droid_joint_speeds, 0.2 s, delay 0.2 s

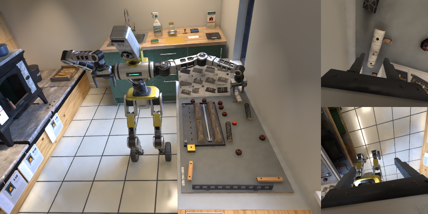R joints 148 43 -107 113 -43 97 -113, 303 -157 337, 0 0 -100, 0 -100 0, 110. L joints 73 109 -90 52 90 -82 -55, 67 788 88, -21 12 -97, -1 -99 -13, 54. Torso joints 373. Base. Camera 1505 333 1037, -80 -9 -60, -5 99 -9

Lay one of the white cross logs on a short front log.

[0.00, 0.00, 0.00, 0.00, 0.00, 0.00, 0.00, 0.00, 0.05, -0.06, -0.22, -0.09, 0.11, 0.13, 0.00, 0.51, 0.000, 0.000, 0.000, 0.00]
